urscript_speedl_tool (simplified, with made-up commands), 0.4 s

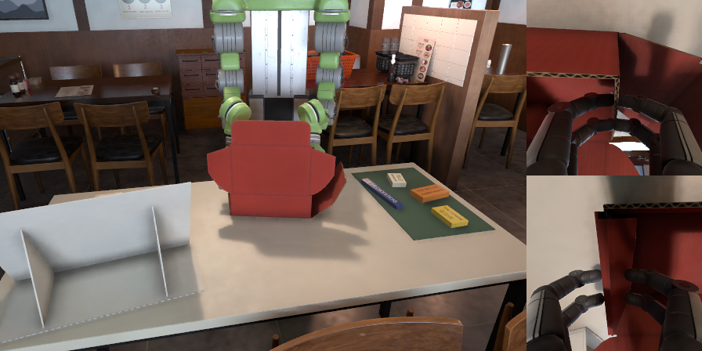R -95 576 1072, -3 98 -19, 100 2 -7, 27, tips 18 -22 131, 18 21 130, -18 22 131, -18 -22 131. L 148 573 1061, -3 87 -50, 100 0 -6, 0, tips 18 8 130, 18 -6 130, -18 -6 129, -18 5 129. Base. Camera 622, 0 44 90, 100 1 0

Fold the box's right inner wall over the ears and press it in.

right: speedl(in_tool([0.017, 0.012, 0.050, -0.03, 0.03, 0.01]), a=5)
right: rq_move(189)
right: set_thumb([0.000, 0.000, 0.000])
right: set_index([0.000, 0.005, 0.001])
right: set_middle([0.000, 0.000, 0.000])
right: set_ring([0.000, 0.000, 0.000])
left: speedl(in_tool([0.003, -0.002, 0.005, 0.00, 0.00, 0.00]), a=5)
left: rq_move(255)
left: set_thumb([0.000, 0.000, 0.000])
left: set_index([0.000, 0.000, 0.000])
left: set_middle([0.000, 0.000, 0.000])
left: set_ring([0.000, 0.000, 0.000])
set_base([0.000, 0.000, 0.000])
